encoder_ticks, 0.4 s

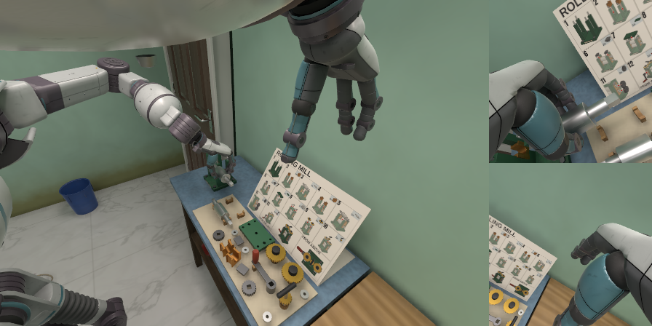R joints 12 120 20 118 -79 59 -140, 580 -380 563, 0 0 -100, 100 0 0, 119, tips 21 -14 152, 30 130 154, 6 130 155. L joints 107 46 -109 122 43 -69 88, 636 106 179, 0 0 -100, -100 2 0, 35, tips 22 -30 153, 33 -86 154, 9 -86 154. Torso joints 532. Camera 310 -566 721, 46 70 -56, 83 -55 -1
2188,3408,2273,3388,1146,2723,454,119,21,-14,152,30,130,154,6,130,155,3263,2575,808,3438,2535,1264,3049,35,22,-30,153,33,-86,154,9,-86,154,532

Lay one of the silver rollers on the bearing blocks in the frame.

2186,3410,2273,3388,1145,2722,455,119,21,-14,152,30,130,154,6,130,155,3319,2677,810,3418,2615,1325,2918,20,24,-57,145,32,-71,150,8,-73,150,532
